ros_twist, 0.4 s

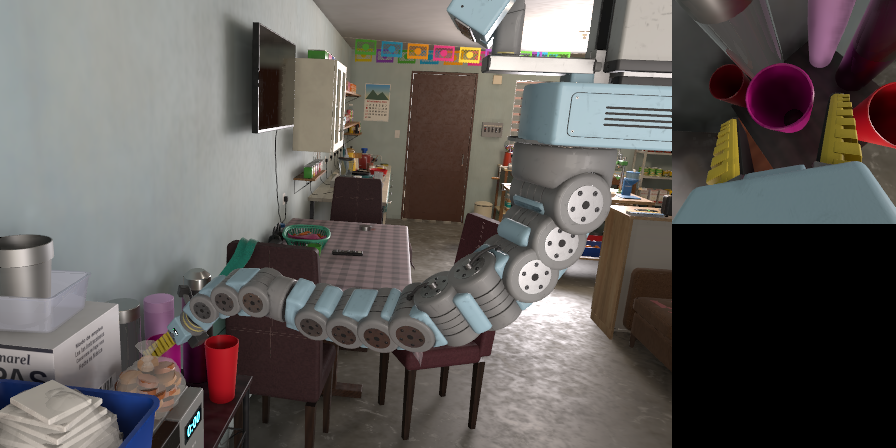R 891 -200 1037, 60 -31 -73, -46 -89 0, 92. Base. Camera 382 903 1629, 11 -97 -22, -99 -12 5

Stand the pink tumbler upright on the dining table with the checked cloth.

twist: {linear: {x: 0.048, y: -0.022, z: -0.055}, angular: {x: 0.00, y: 0.00, z: 0.00}}
gripper: {position: 0.092}
cmd_vel: {linear: {x: 0.000, y: 0.000}, angular: {z: 0.000}}
